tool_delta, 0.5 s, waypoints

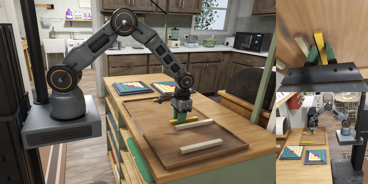R 201 403 740, -1 100 0, -31 0 95, 25. Base. Camera 435, 1 35 94, 100 -2 0

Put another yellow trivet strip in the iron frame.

R500500491500500500475 B500500500
